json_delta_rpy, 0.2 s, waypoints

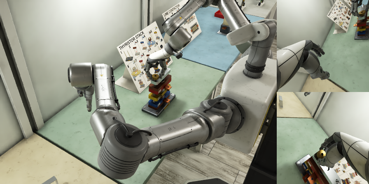R 491 -41 224, 0 1 -100, 88 48 0, 30, tips 14 25 134, 26 72 136, 7 72 136, -11 44 71. L 565 339 285, 0 0 -100, -76 65 0, 69, tips 12 -8 134, 26 -93 136, 7 -93 135, -11 -44 71. Base. Camera -81 903 987, 46 -64 -62, -81 -58 0

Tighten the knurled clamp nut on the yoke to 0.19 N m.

{"right": {"position": {"x": -0.4, "y": -0.3, "z": -1.0}, "rotation": {"roll": -0.4, "pitch": -0.3, "yaw": -19.0}, "grip": 0.12, "thumb": {"thumb_x": 4.0, "thumb_y": 39.0, "thumb_z": -16.0}, "index": {"index_x": -3.0, "index_y": -18.0, "index_z": -7.0}, "middle": {"middle_x": -1.0, "middle_y": -18.0, "middle_z": -9.0}, "ring": {"ring_x": 0.0, "ring_y": 0.0, "ring_z": -3.0}}, "left": {"position": {"x": -0.1, "y": 0.1, "z": 0.0}, "thumb": {"thumb_x": 0.0, "thumb_y": 0.1, "thumb_z": 0.0}, "index": {"index_x": 0.0, "index_y": -0.2, "index_z": 0.0}, "middle": {"middle_x": 0.0, "middle_y": -0.2, "middle_z": 0.0}, "ring": {"ring_x": 0.0, "ring_y": 0.0, "ring_z": 0.1}}, "base": {"forward": -0.1, "left": 0.0, "turn_left": 0.0}}
